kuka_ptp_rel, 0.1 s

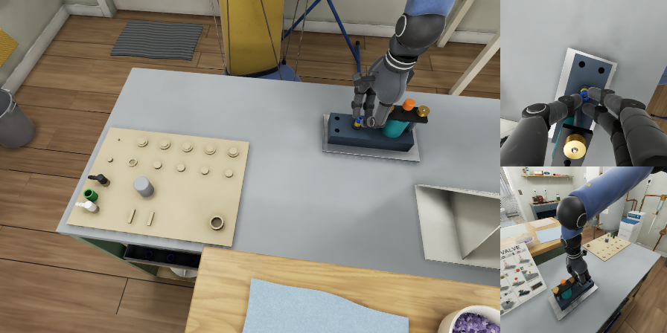R joints 103 8 -118 83 -69 17 -6, 824 45 94, -3 -5 -100, -98 18 2, 3, tips 0 -14 176, 15 16 178, -15 8 177. Torso joints 673. Base. Camera 1214 -357 704, -47 11 -88, 26 96 -2

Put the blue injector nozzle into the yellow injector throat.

GRIP(0.0)
SET_thumb({thumb_x 0.0, thumb_y -1.0, thumb_z 0.9})
